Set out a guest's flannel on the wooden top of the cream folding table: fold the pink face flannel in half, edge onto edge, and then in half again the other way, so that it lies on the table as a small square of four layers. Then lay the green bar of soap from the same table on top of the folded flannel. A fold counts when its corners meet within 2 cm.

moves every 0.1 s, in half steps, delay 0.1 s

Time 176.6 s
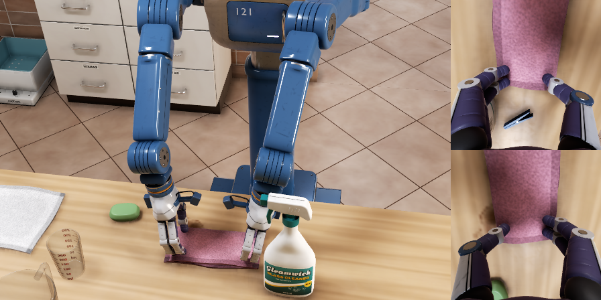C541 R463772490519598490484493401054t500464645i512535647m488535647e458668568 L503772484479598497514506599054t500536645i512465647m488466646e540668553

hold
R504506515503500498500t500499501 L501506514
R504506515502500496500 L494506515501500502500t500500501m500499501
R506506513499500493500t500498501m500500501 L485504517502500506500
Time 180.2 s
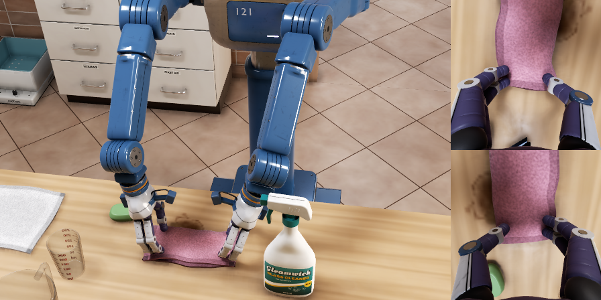C541 R450772492523597489483493402054t500464646i512535647m488535646e449668569 L491772486462592497511508599054t500537646i512465647m488465647e538669554

R498506517503500500500 L503502510500502497500t500500499
R494506518504500502500 L506502511
R492506516 L509502511502500496500
R495506517
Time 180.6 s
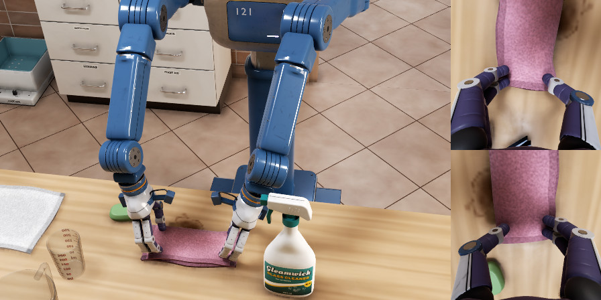C541 R449772492522597490483493402054t500464646i512535647m488535646e449668569 L491772486464593497512508599054t500536645i512465647m488465647e538669554

R498506517503498500500 L504502512500502497500t500500501
Rm500500501
hold
hold
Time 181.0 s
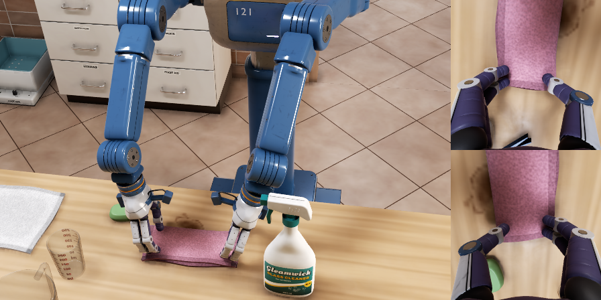C541 R448772492521597490484494401054t500464646i512535647m488535647e449668569 L492772486465594497512508599054t500536646i512465647m488465647e538669554

R504486515t500494500i500505500m500506500 L503480510
R504466515500498500500t500493500m500507500 L503462510
R510464515501490502500 L504456512
R515476519501482502500t500498500m500502499 L508468517502500499500
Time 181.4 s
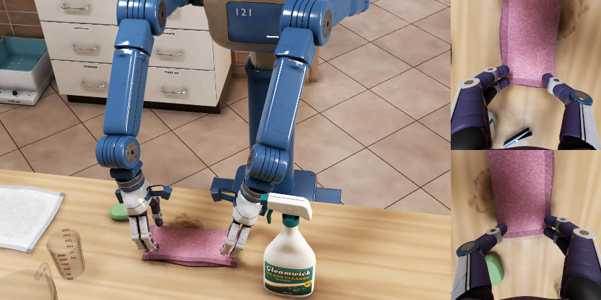C541 R448767492521597490485493401063t500459646i512538647m488539647e449665569 L492767485465594497512508599054t500536646i512465647m488464647e538667555

R516484518500474503500t500501500 L515474516503502498500
R519492518500468503500 L521480514502502496500
R521496517499464506500 L524482514503502495500
R521498517499462506500 L522484515
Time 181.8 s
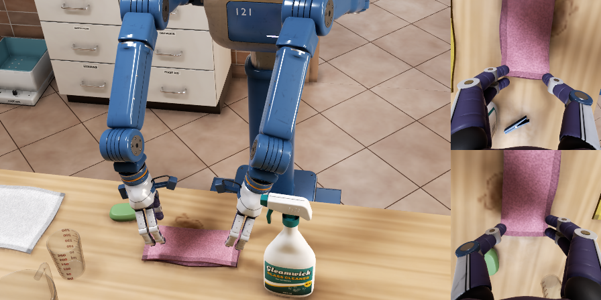C541 R451763492520598492505491401064t500458646i512539647m488540646e451662570 L496763487468595498513506599054t500536646i512465647m488464647e539662556

R521498517498462504500 L522484515503502498500
R522498518500462503500 L521484514502502496500
R521498519500464503500 L520484512503502495500
R519498518499464506500 L520486512503502495500
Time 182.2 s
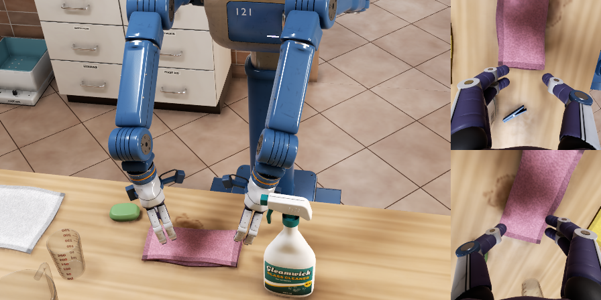C541 R455762492518598495531489406064t500459646i512539647m488540646e454662570 L501760488471596500514504599054t500536646i512465647m488464647e540658557

R519500518499464506500 L520484512503502495500
R522498518499464506500 L523484513
R523500520500462503500 L524484514502500496500
R523500520501462504500 L522486515502500496500
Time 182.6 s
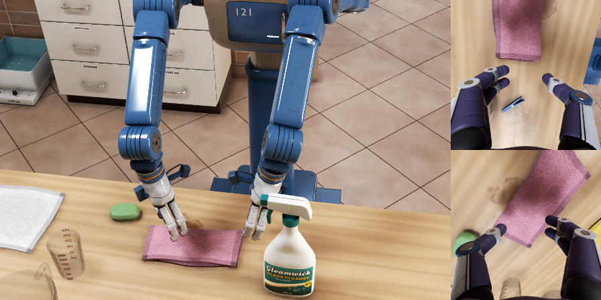C541 R458761492515599497555489417064t500459646i512539647m488540646e457662570 L505757489474597502514502599054t500536646i512465647m488464647e542655557

R522504518501462504500 L523484513
R521504519501464504500 L524484514502502499500
R523506520499464506500 L527482514500500497500
R523506520501464507500 L528484516
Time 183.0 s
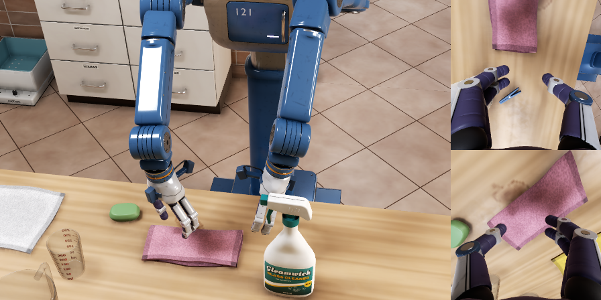C541 R462760492512599499575491434064t500459646i512539647m488540646e461662569 L510755491476597503515500599054t500536646i512465647m488464647e544652558

R523508520502462506500 L528484516
R525508519502462506500 L530484515499500498500
R523508520501464504500 L528484513500498497500
R523508520501464504500 L528484513
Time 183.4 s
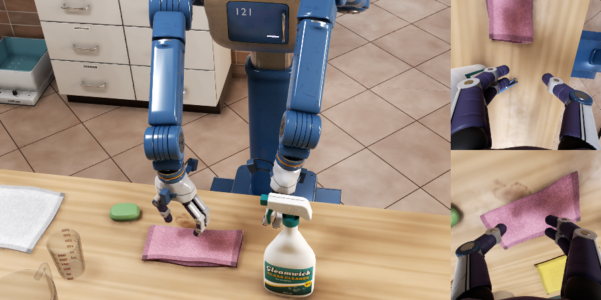C541 R466760492507600500590494456064t500459646i512539647m488540646e465663569 L517752493478598502514501599054t500536646i512465647m488464647e546647560

R521506519502464506500 L527484514
R521508519502466506500 L524486514499500498500
R518508519501474504500 L520488512
R513508520501482502500 L513490510
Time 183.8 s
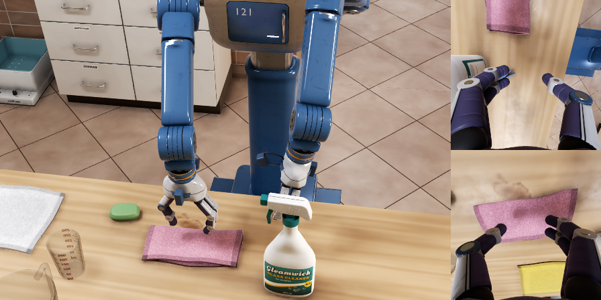C541 R470761492502600500598498479064t500459646i512539647m488540646e469664569 L522749494479598502513501599054t500536646i512465647m488464647e550643562

R506504521501490502500 L506494508
hold
hold
L499498506500500500500
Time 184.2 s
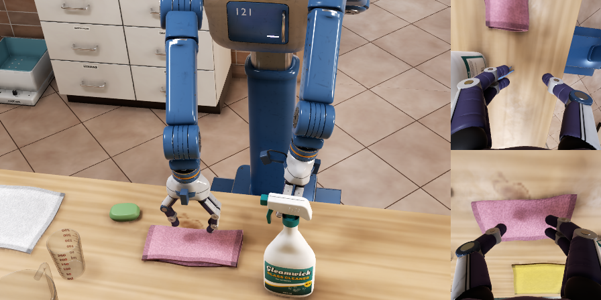C541 R471761492501600499599499485064t500459646i512539647m488540646e470663569 L523749495479598502513501599054t500536646i512465647m488464647e551642562

R502510519
R502528519
R503550520
R503556520504500499500
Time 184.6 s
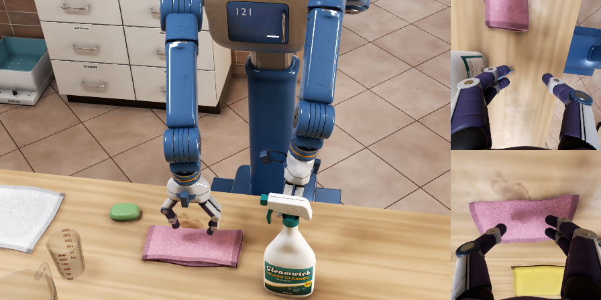C541 R471764492501600500599499485064t500459646i512539647m488540646e470664569 L523749495479598502513500599054t500536646i512465647m488464647e551642562

R501550520
R501538520
R501530524
R501522524
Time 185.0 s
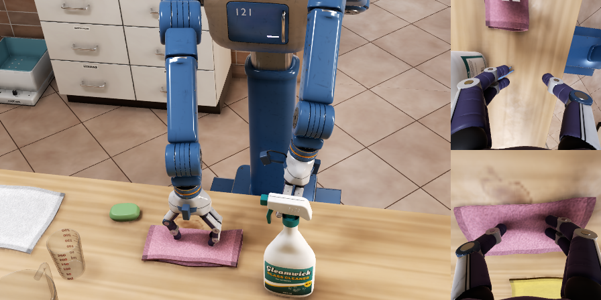C541 R471772492501600500599499485064t500459646i512539647m488540646e469671567 L523749495480598502513500599054t500536646i512465647m488464647e551642562

R503518526i500501500
hold
Rm500500501
hold
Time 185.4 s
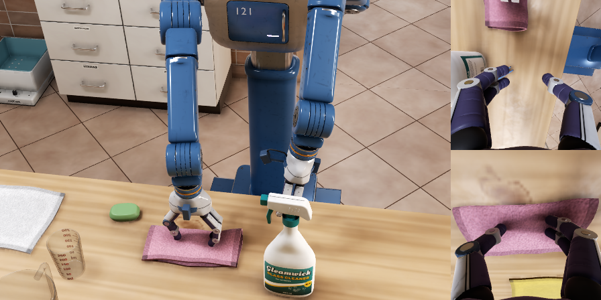C541 R471772492501600499599499485064t500458645i512539646m488540646e469672567 L523749495479598502513501599054t500536646i512465647m488464647e551642562

hold
hold
Rt500503500i500499501m500498500
Rt500505500i500495500m500495500
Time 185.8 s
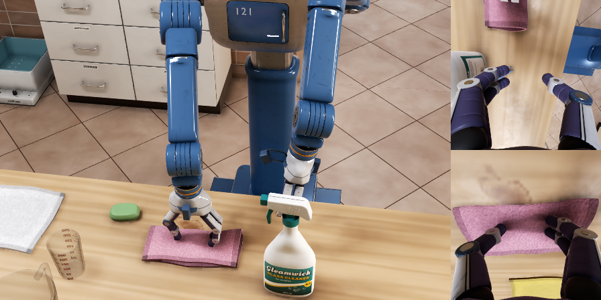C541 R471772492501600499599499485064t500458645i512539646m488540647e469672567 L523749495479598502513501599054t500536646i512465647m488464647e551642562

R501516527
R501514527t500505500i500495500m500495500
Rt500505500i500495500m500495500
Rt500505500i500495500m500495500
